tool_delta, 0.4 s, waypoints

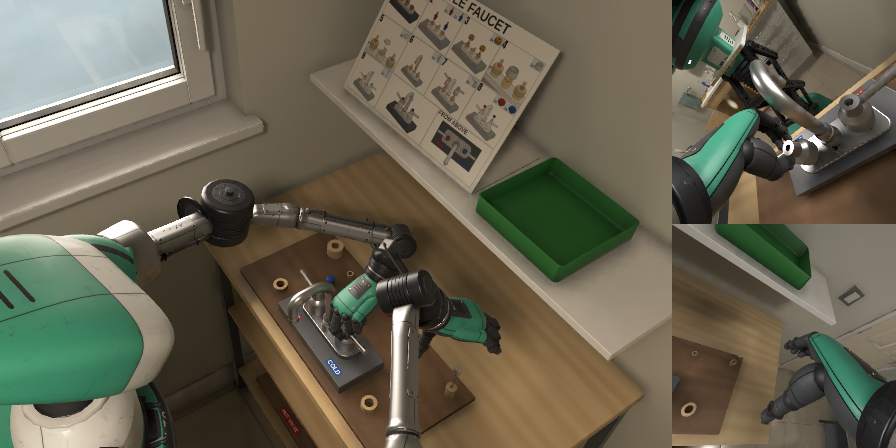R 200 909 597, 0 100 0, 95 0 31, 96, tips 15 -12 123, 21 106 124, 4 106 125, -13 107 122, -28 104 102. L 45 1116 765, 2 99 -13, 85 6 53, 17, tips 15 -31 124, 24 -66 125, 6 -59 125, -11 -43 56, -22 -42 51. Base. Camera 1237, 1 73 69, 100 -2 0

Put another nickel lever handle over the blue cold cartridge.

R500500500 L497503469499501487517t500509500i500492500m500488500r500500503l500500503
